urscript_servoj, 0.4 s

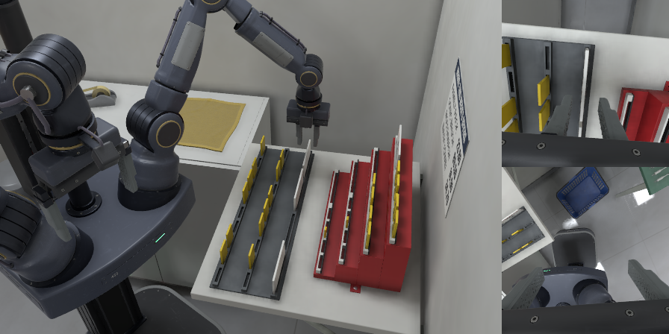R joints -19 11 16 70 -21 110 30, 377 -146 476, 0 0 -100, 0 -100 0, 110. L joints 81 20 34 102 -32 49 -96, 281 540 109, 0 0 -100, 91 42 0, 34. Torso joints 585. Base. Camera 886 -371 978, -50 56 -66, 77 63 -6
servoj([-0.3349, 0.1959, 0.2799, 1.2271, -0.3584, 1.9155, 0.5256]) # right
rq_move(0) # right
servoj([1.4167, 0.3439, 0.5988, 1.7881, -0.5544, 0.8618, -1.6814]) # left
rq_move(177) # left
set_torso([0.585])
set_base([0.000, 0.000, 0.0000])

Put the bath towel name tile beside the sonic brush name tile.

servoj([-0.3346, 0.1949, 0.2798, 1.2287, -0.3584, 1.9148, 0.5258]) # right
servoj([1.4132, 0.3852, 0.5701, 1.8055, -0.5957, 0.8072, -1.6631]) # left
set_base([0.000, 0.000, 0.0002])
